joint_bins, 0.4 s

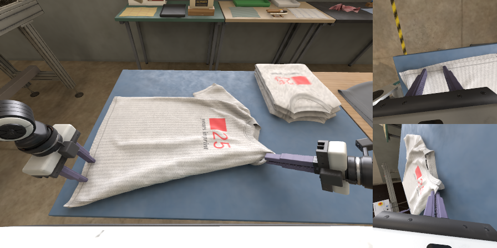R joints 83 107 -116 130 -57 28 -149, 335 -270 49, 43 65 -63, -49 -42 -77, 3. L joints 86 82 -102 131 79 -78 -39, 313 330 15, 0 0 -100, 100 0 0, 53. Torso joints 323. Base. Head 0 53. Camera 144 0 484, 61 0 -80, 0 -100 0

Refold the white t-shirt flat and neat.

128 128 128 128 128 128 129 10 127 126 128 126 127 129 128 92 128 128 128 128 128 128
